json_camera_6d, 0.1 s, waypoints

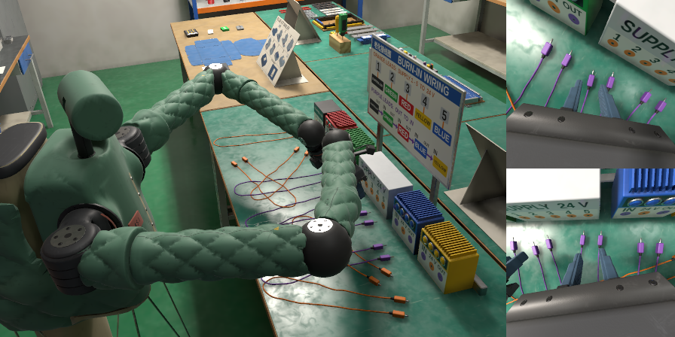R 328 72 1556, 41 69 60, 42 45 -79, 31. L 278 19 1735, 43 64 63, 49 43 -76, 31. Camera 1024, -7 -85 -52
{"right": {"position": [0.328, 0.072, 1.556], "rotation": [0.814, -0.572, 0.104, 0.417, 0.448, -0.791], "gripper": 0.031}, "left": {"position": [0.278, 0.019, 1.735], "rotation": [0.760, -0.637, 0.129, 0.487, 0.427, -0.762], "gripper": 0.031}}

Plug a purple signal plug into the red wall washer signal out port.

{"right": {"position": [0.340, 0.076, 1.575], "rotation": [0.786, -0.610, 0.102, 0.445, 0.444, -0.778], "gripper": 0.031}, "left": {"position": [0.287, 0.022, 1.740], "rotation": [0.766, -0.629, 0.135, 0.486, 0.428, -0.762], "gripper": 0.031}}
